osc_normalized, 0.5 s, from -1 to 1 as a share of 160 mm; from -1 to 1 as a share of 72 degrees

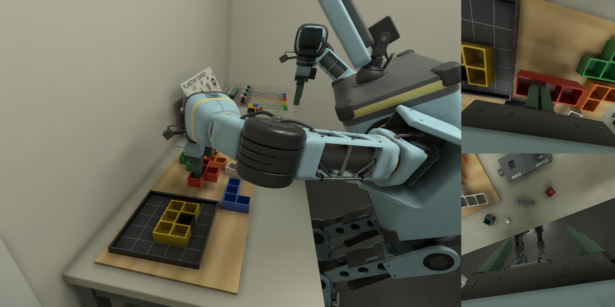R 330 -157 1039, 0 0 -100, 0 -100 0, 110. L 562 247 868, 1 0 -100, 14 -99 1, 3. Base. Camera 297 796 1290, 25 -83 -49, -94 -32 6

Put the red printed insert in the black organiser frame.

[0.000, 0.000, 0.000, 0.000, 0.000, 0.000, -1.00, 0.159, 0.227, 0.105, 0.001, -0.002, -0.447, 1.00, 0.000, 0.000, 0.000]
